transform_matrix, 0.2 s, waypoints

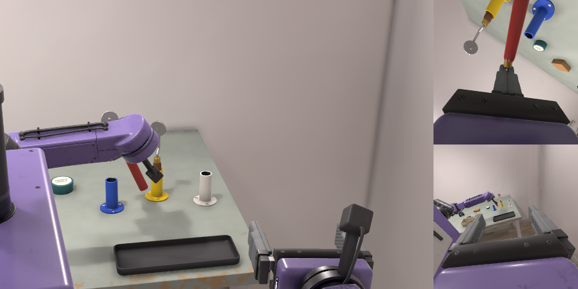R 398 -63 382, 18 98 -7, 98 -18 -5, 94. L 324 697 186, 4 91 -42, -93 -12 -34, 5. Camera 75 -725 817, 29 87 -40, 95 -30 4
right matrix: 0.063 0.981 0.181 0.398 0.059 -0.185 0.981 -0.063 0.996 -0.051 -0.070 0.382; gripper: 0.094
left matrix: 0.357 -0.933 0.041 0.324 -0.407 -0.116 0.906 0.697 -0.841 -0.340 -0.422 0.186; gripper: 0.005

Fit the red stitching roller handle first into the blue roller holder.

right matrix: 0.064 0.981 0.181 0.398 0.059 -0.185 0.981 -0.063 0.996 -0.052 -0.070 0.382
left matrix: 0.221 -0.963 0.156 0.318 -0.320 0.080 0.944 0.713 -0.921 -0.258 -0.290 0.199; gripper: 0.000
